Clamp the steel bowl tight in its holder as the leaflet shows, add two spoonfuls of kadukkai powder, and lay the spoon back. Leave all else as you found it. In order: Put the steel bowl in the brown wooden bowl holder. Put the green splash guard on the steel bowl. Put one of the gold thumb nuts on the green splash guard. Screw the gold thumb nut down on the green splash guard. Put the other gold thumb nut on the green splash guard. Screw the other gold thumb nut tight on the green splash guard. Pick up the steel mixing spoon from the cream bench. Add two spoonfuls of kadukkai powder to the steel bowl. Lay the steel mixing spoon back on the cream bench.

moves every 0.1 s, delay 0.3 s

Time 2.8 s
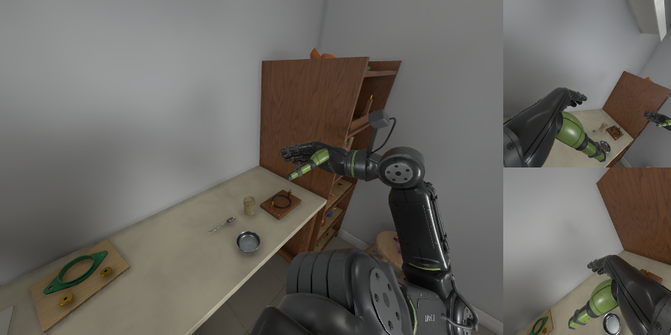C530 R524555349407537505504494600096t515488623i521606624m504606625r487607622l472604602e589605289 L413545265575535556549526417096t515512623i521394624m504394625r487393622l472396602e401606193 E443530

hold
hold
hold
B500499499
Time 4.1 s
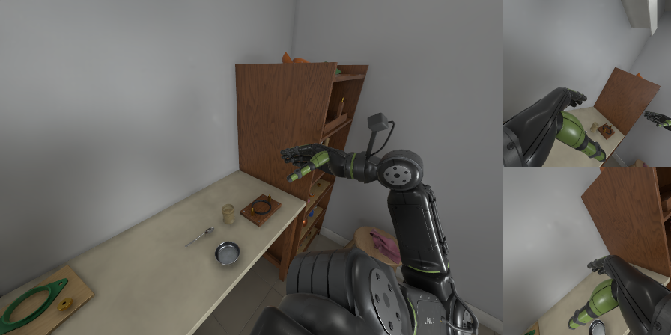C530 R524555349407537506504494600096t515488623i521606624m504606625r487607622l472604602e594605289 L413546266575535556549526417096t515512623i521394624m504394625r487393622l472396602e403607199 E443530

B490441422
B490441423
B490443425
B491447430
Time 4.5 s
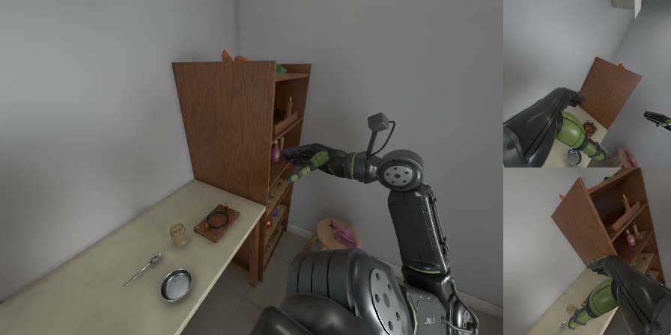C530 R524555349407537506504494600096t515488623i521606624m504606625r487607622l472604602e594605289 L413546265575535556549526417096t515512623i521394624m504394625r487393622l472396602e403607199 E443530

B492451436
B493457444
B495464453
B496473463
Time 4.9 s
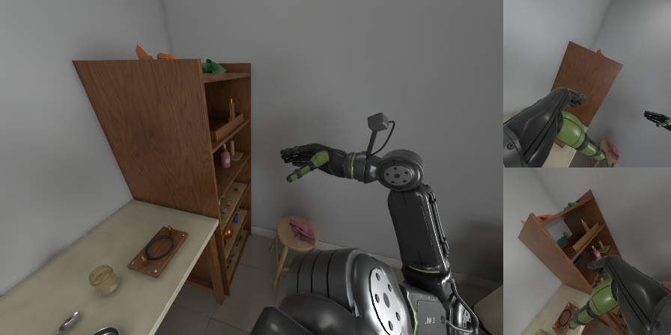C530 R524555349407537505504494600096t515488623i521606624m504606625r487607622l472604602e589605288 L413546265575535555549526417096t515512623i521394624m504394625r487393622l472396602e401607192 E443530

B497481475
B499490487
hold
hold
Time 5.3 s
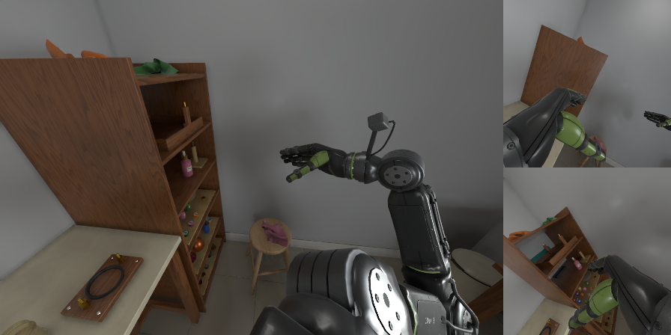C530 R523555348407537505504494600096t515488623i521606624m504606625r487607622l472604602e588605288 L412545265575535556549526417096t515512623i521394624m504394625r487393622l472396602e400607192 E443530

hold
hold
hold
hold
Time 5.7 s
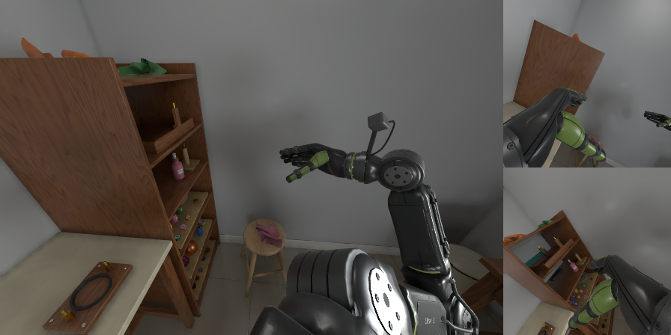C530 R524555349407537506504494600096t515488623i521606624m504606625r487607622l472604602e590605289 L412546265575535556549526417096t515512623i521394624m504394625r487393622l472396602e401607193 E443530

hold
hold
hold
E508502
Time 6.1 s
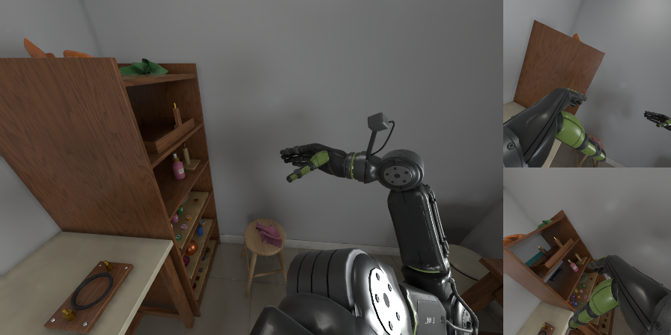C530 R524555349407537506504494600096t515488623i521606624m504606625r487607622l472604602e589605289 L413546266575535556549526417096t515512623i521394624m504394625r487393622l472396602e401607193 E443530

E527507
E556514
E588522
E617529
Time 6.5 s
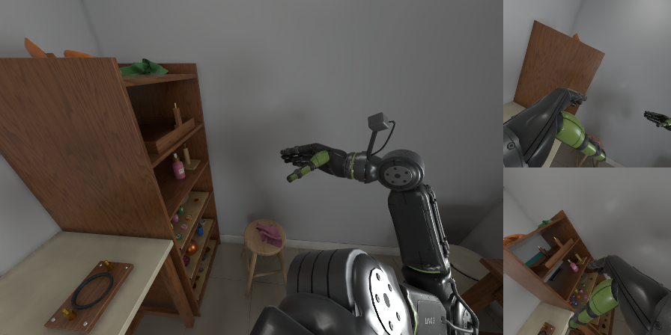C530 R526555349407537507505494600096t515488623i521606624m504606625r487607622l472604602e590605287 L413545267576535554548526416096t515512623i521394624m504394625r487393622l472396602e401607195 E444530

E639535
E653538
E659539
E654538
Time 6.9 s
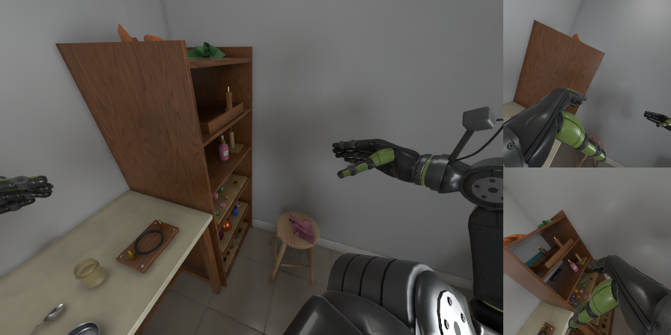C536 R569553331416537541542494591096t515488623i521606624m504606625r487607622l472604602e606603250 L434543297591535522513526404096t515512623i521394624m504394625r487393622l472396602e395605234 E466536

E641535
E618530
E589522
E555514
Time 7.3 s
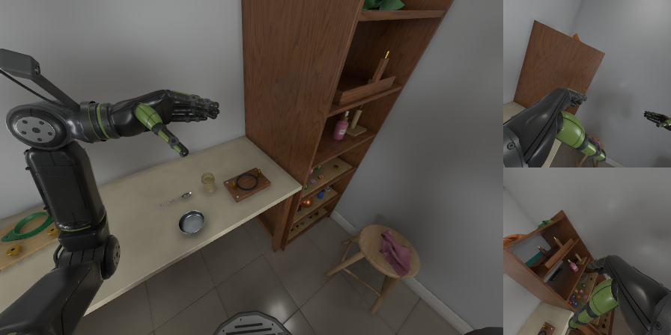C545 R617549267460537584589494545096t515488623i521606624m504606625r487607622l472604602e596599181 L490540324585535461451526417096t515512623i521394624m504394625r487393622l472396602e422601299 E505545

hold
hold
hold
hold
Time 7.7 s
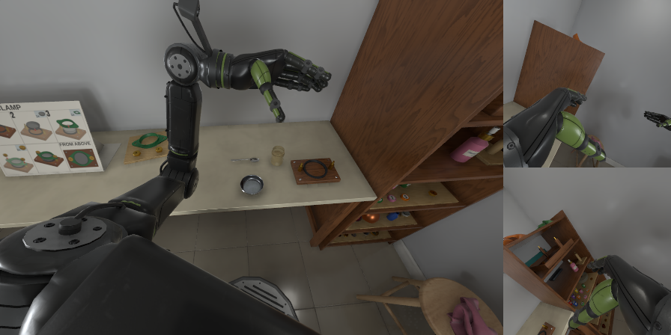C551 R623547222493537593599494509096t515488623i521606624m504606625r487607622l472604602e572598150 L525538322565535433424526440096t515512623i521394624m504394625r487393622l472396602e452599324 E526550

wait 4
Li501500500m501500500r500516501l500505502
Li502500500r500543492l502529507
Li502500500m502500500r502561465l506557491
Lr503546448l507557463
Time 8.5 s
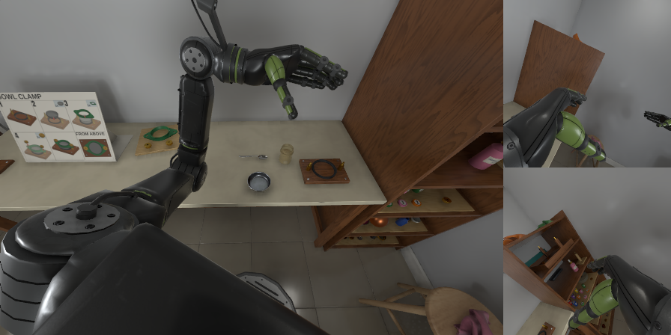C551 R623547220495537593600494507096t515488623i521606624m504606625r487607622l472604602e570598148 L527538321564535431423526442096t515512623i521394624m504394625r487393622l472396602e454599325 E527551

Ll504531455
Ll500507469
Ll500500490
L499500500t500497501i500504501m500504500r500499496l501499495
